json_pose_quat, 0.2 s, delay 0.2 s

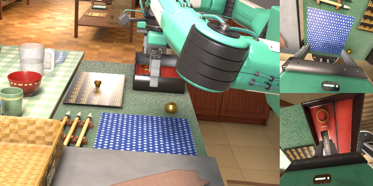R 494 -492 823, -1 0 -100, -100 0 1, 21. L 497 70 903, 0 -1 -100, 0 -100 1, 110. Base. Camera 550 1092 1229, -2 -94 -35, -100 -1 8
{"right": {"position": [0.494, -0.492, 0.823], "rotation": [0.002, 0.706, -0.708, -0.004], "gripper": 0.021}, "left": {"position": [0.497, 0.070, 0.903], "rotation": [0.003, 1.000, 0.001, 0.000], "gripper": 0.110}, "base": [0.000, 0.000, 0.000]}

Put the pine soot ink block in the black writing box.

{"right": {"position": [0.494, -0.490, 0.807], "gripper": 0.000}}
